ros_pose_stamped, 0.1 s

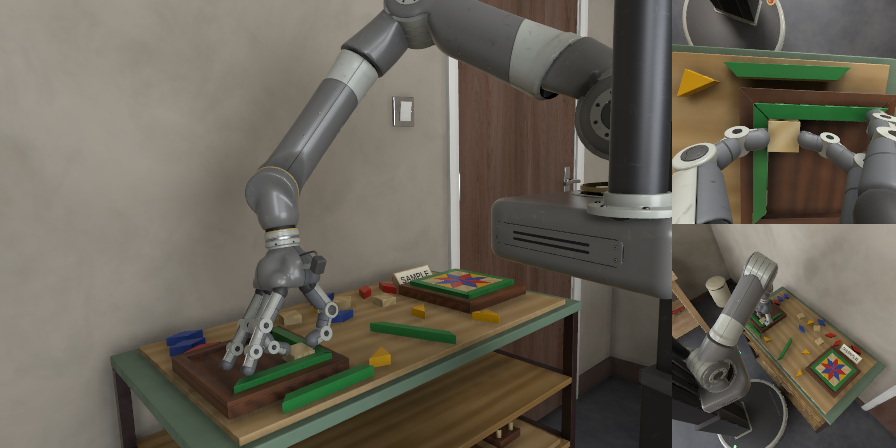R 366 388 855, -23 -2 -97, -25 97 4, 33, tips 0 -30 158, 30 111 168, 0 27 160, -30 117 164. Base. Camera -400 635 1182, 91 -39 -14, -40 -92 -5
pose: {position: {x: 0.3662, y: 0.3882, z: 0.8555}, orientation: {x: 0.126, y: -0.985, z: -0.003, w: 0.117}}
gripper: {position: 0.0332}
thumb: {thumb_x: 0.0000, thumb_y: -0.0296, thumb_z: 0.1577}
index: {index_x: 0.0303, index_y: 0.1106, index_z: 0.1679}
middle: {middle_x: 0.0000, middle_y: 0.0269, middle_z: 0.1598}
ring: {ring_x: -0.0303, ring_y: 0.1171, ring_z: 0.1636}
base: {forward: 0.0000, left: 0.0000, turn_left: 0.000}

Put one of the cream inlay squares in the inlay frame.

pose: {position: {x: 0.3654, y: 0.3877, z: 0.8553}, orientation: {x: 0.126, y: -0.985, z: -0.003, w: 0.118}}
gripper: {position: 0.0294}
thumb: {thumb_x: 0.0000, thumb_y: -0.0279, thumb_z: 0.1573}
index: {index_x: 0.0303, index_y: 0.1109, index_z: 0.1673}
middle: {middle_x: 0.0000, middle_y: 0.0243, middle_z: 0.1588}
ring: {ring_x: -0.0303, ring_y: 0.1173, ring_z: 0.1637}
